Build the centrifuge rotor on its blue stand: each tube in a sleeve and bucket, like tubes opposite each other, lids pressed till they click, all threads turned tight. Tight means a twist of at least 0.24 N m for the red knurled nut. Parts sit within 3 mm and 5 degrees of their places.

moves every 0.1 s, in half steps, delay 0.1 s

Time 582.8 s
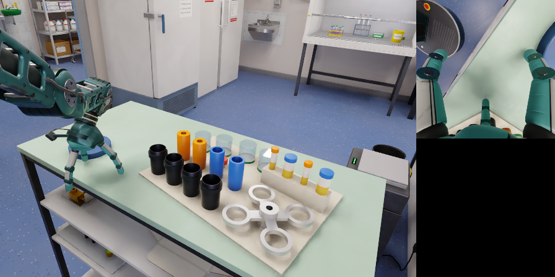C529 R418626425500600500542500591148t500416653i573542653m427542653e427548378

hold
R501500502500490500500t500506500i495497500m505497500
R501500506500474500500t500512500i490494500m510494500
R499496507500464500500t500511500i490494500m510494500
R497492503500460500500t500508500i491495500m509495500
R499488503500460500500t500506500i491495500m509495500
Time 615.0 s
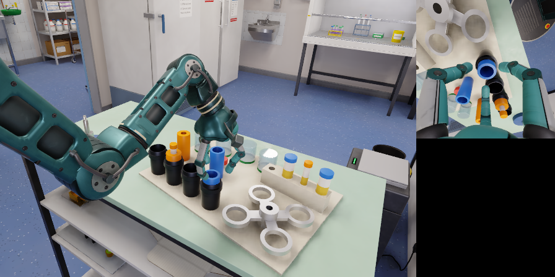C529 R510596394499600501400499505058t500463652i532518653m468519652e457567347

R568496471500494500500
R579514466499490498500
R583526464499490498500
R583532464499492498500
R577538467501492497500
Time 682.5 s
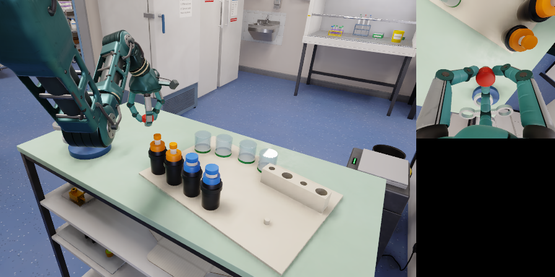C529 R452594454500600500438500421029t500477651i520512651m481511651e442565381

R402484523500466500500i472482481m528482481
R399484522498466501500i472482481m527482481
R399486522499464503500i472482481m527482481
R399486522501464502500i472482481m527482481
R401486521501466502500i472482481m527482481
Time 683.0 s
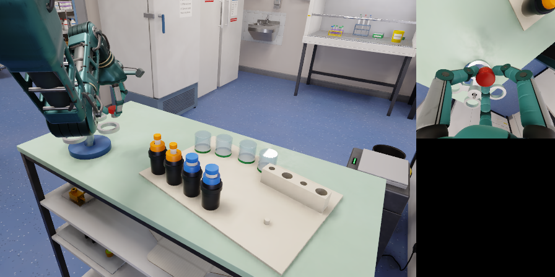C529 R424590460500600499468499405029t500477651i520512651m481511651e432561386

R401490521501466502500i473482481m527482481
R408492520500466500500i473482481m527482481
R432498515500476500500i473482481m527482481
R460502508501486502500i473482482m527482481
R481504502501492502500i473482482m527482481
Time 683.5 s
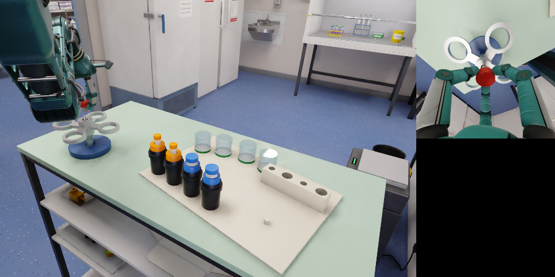C529 R403589464501600499493499400029t500477651i520512651m481511651e423556390

R494500501i473482481m527482481
Ri473482481m527482481
R500500500i473482481m527482481
Ri473482482m527482481
Ri473482482m527482481
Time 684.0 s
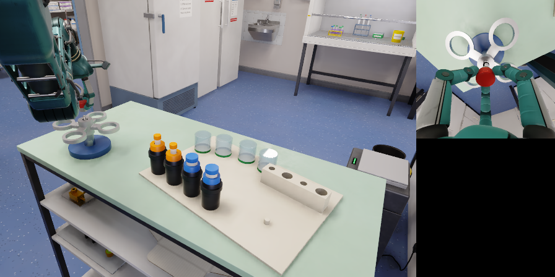C529 R402590465500600499494499400029t500477651i520512651m481511651e423556390

Ri473482481m527482481
R502508499i473481481m527482481
R504516498498500501500i473481481m527482481
R502518499i473481482m527482481
R500518500i473481482m527481481
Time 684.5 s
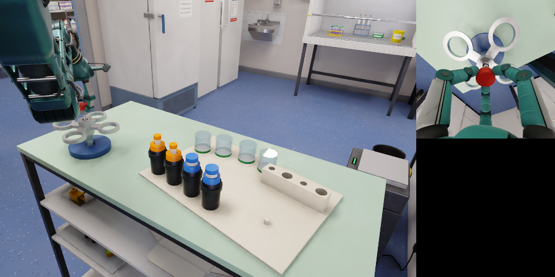C529 R402592464500600498494498400029t500477651i520512651m481511651e423557390

R500518500i473481481m527481481
R499516498i473481481m527481481
R501512497i473481482m527481482
Ri473481482m526481481
Ri473481482m526481481
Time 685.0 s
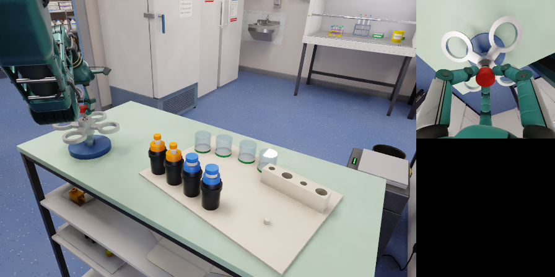C529 R402594464500600499494499400029t500477651i520511651m481511651e423557389

Ri473481482m526481481
Ri473481482m526481482
R499504498i474481482m526481482
R500498500i474481482m526481482
R500494500i474481482m526481482
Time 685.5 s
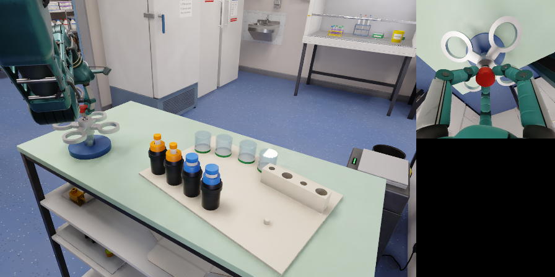C529 R402594464500600498494498400029t500477651i520512651m481511651e423557389

R500488500i474481482m526481482
R501488497i474481482m526481482
R501492497i474481482m526481482
Ri474481482m526481482
Ri474481482m526481482
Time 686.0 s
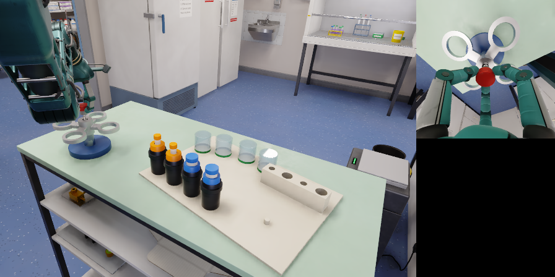C529 R402592464500600498494498400029t500477651i520512651m481511651e423557389

Ri474481482m526481482
Ri474480482m526481482
R500500500i474480482m526481482
R500504500498500501500i474480482m526481482
R500510500t500524488i474480482m526481482
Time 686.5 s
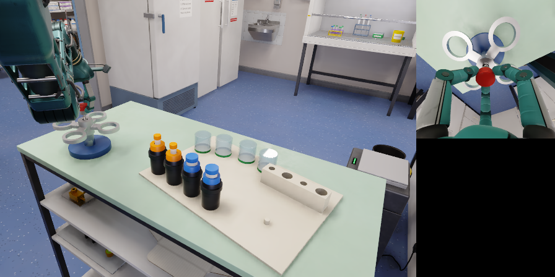C529 R402593464500600498494498400029t500477651i520512651m481511651e423556390

R500516500498500501500i474480482m526481482
R502518499i474480482m526481482
R502512499i474480482m526481482
Ri474480482m526481482
Ri474480482m526481482
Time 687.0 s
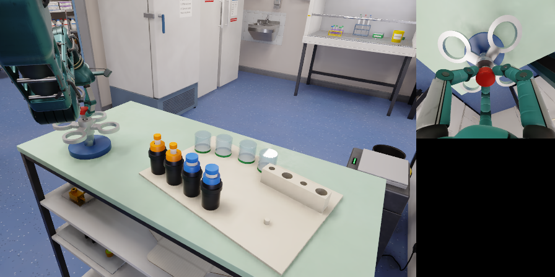C529 R402596464499600497494497400029t500477651i520512651m481511651e424557389

Ri474480482m526480482
Ri474480482m526480481
R501500502504500500500i474480482m526480481
R501502502506506499500i474480482m526480481
R501502502504540498500i474480482m526480481
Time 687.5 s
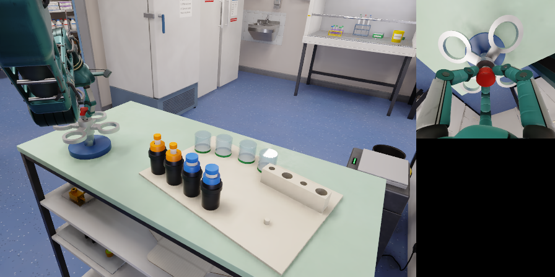C529 R402596464500600500493500400029t500477651i520512651m481511651e424558388

R499502503500578500500i474480482m526480482
R499502503498596501500i474480482m526480482
R499502503500598500500i474480482m526480482
R499502503499596498500i474480482m526480482
R499502503499598498500t500518491i479485487m520485487
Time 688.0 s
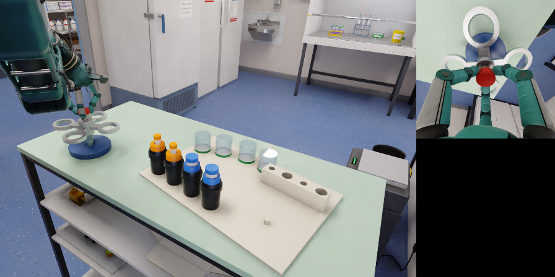C529 R402596464499600500421500438029t500477651i520512651m481511651e416550394

R499502503499598498500t500506498i493494497m507494497
R501502502500584500500t500499500i500500501m499500500
R501502502498510501500t500499500i501500500
R501502502498432501500t500499500i501501500m499501500
R500502500500396500500t500499500m498501500
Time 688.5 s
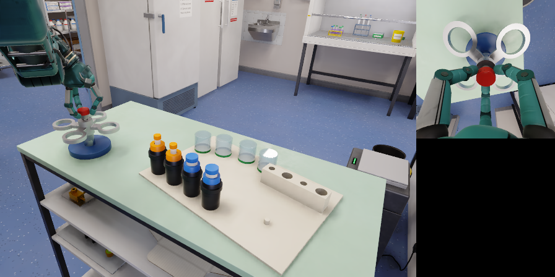C529 R402596465499600500407499463034t500475651i523513652m480512651e414544398

R501500497500390500500
R501500497500388500500i499500499
R502500499502390499500t500500501i499499500m501500501
R503500501503390501500t500502501i497499501m502499501
R501500502501398502500t500503501m503498501
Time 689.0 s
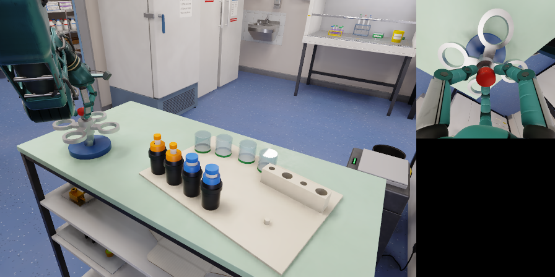C529 R402596464500600500486500401035t500474652i523513652m478513652e423558388

R501500502500436500500t500502500i501500500m501500500
R502500499500484500500t500508496i488493494m512493494
R502502499500544500500t500516492i477487487m524486486
R500502500500588500500t500514493i479488489m522487488
R500500500500606500500t500516493i477487488m524486486
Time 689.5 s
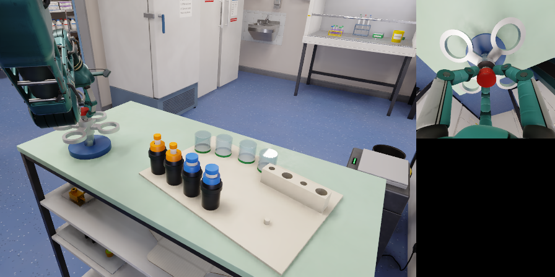C529 R402596464500600500480500402030t500478651i521512651m480512652e422557388

R499500498500610500500t500518491i474485485m527485483
R499500498500612500500t500521489i471483482m529483480
R497500499500612500500t500517492i477487487m524486486
R497498499499610498500t500506498i492495497m509495497
R498498501497596499500t500499500i501500500m499500500
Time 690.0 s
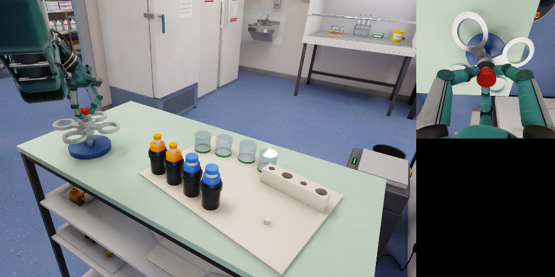C529 R403596464500600501405500468030t500478651i521512651m480512652e414544399

R498498501498518501500t500499500m499501500
R498500501500434500500t500498500i501501500m498501500
R497500499500396500500t500498500i501500500m498501500
R501500497500388500500t500498500m498501500
R501500497500388500500t500499499i501501499
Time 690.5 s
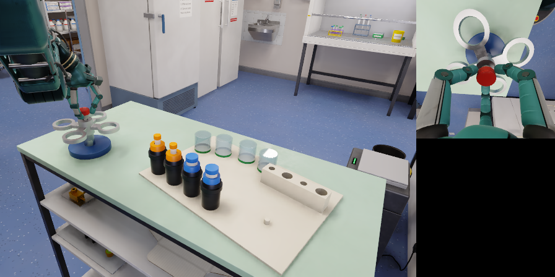C529 R402596464500600500430499428037t500474651i524514652m477513652e417551393

R502500499500390500500t500501501i498499500m502499500
R503500501500390500500t500502501i497498500m504498500
R503502501503398501500t500502501i497499501
R500500500503436501500i501500500m501500500
R502500499500486500500t500509496i488493495m512493494
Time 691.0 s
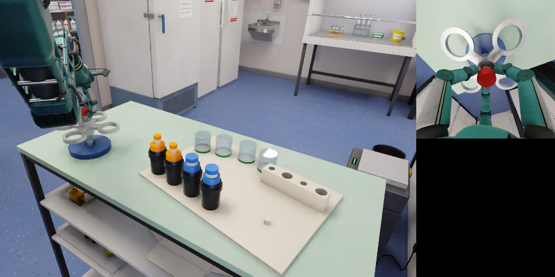C529 R402596464500600501513501401034t500476652i523514653m478512653e425559387

R502502499498544501500t500518492i476486487m524486486
R500502500498588501500t500524487i469482480m532482478
R500500500500606500500
R500500500500610500500
R499500498500612500500
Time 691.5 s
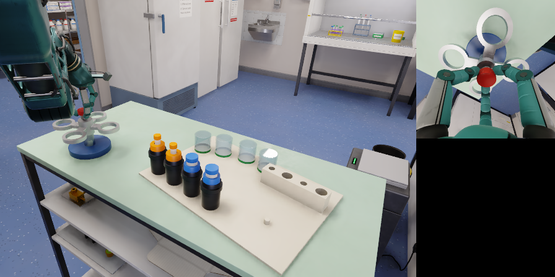C529 R402596464499600500443499418029t500479651i521512651m481511652e419554391

R499500498499612498500t500517492i477487487m524486486
R497500499499610498500t500506498i492495497m509495497
R498498501499594498500t500499500i501500500m499500500
R498498501500518500500t500499500
R498500501498436501500t500499500i501501500m499501500
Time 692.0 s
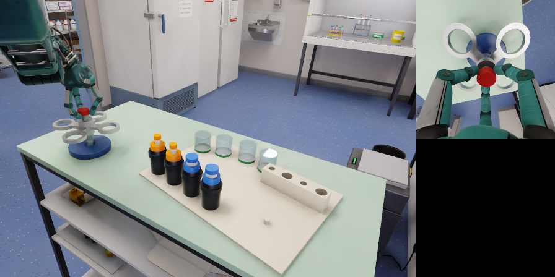C529 R403596465500600501402500480033t500476651i523513652m479512652e413541401

R499500498498396501500t500498500i501500500m498501500
R501500497500388500500m498501500
R501500497500390500500t500499499
R500500500500390500500t500501501i499499501m502499501
R501502502501390502500t500502501i497498500m503498500
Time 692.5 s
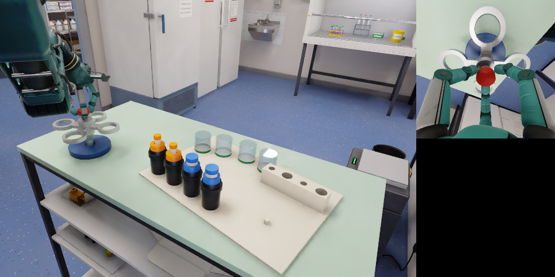C529 R402596464500600499466499406036t500474651i524514652m478513652e421556390

R503502501501398502500t500503501i496498500m503498500
R503500501503436501500t500500499i498499499
R503500501503486501500t500509496i486492494m514492494
R502500499498544501500t500518491i475486486m525485485
R500500500498588501500t500523488i469482480m532481478
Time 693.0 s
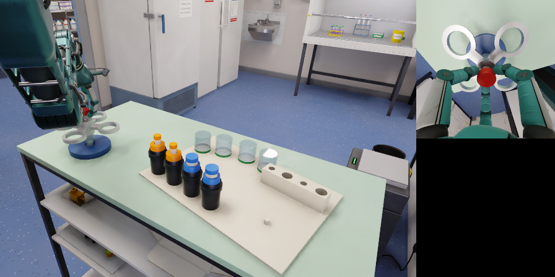C529 R402596464500600500499500400030t500478651i521512652m480512653e424558388

R500500500500606500500
R499498498500610500500m532482478
R497498499499612498500t500522489i470483480
R497498499499612498500
R497498499499612498500
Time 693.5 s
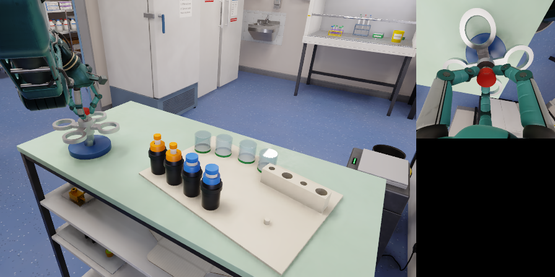C529 R403596464499600500414500449029t500479651i521512652m480512652e416548396

R498498501500604500500
R498498501499564498500
R498498501499522498500
hold
hold
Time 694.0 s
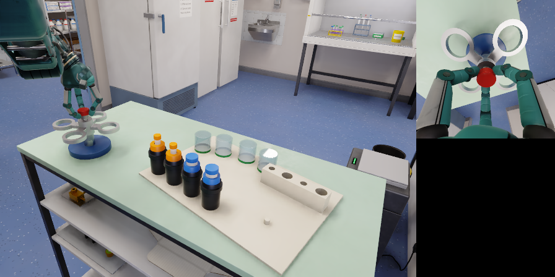C529 R403596464501600500400501496029t500479651i521512652m480512652e412537403

Rt500512495i483491492m518490491
R496498502t500499500i499500500m501500500
Ri501500500m499500500
Rt500499500i501500500m499501500
Rt500499499i501500499m499501499
R498502501t500498499i501501499m498501499
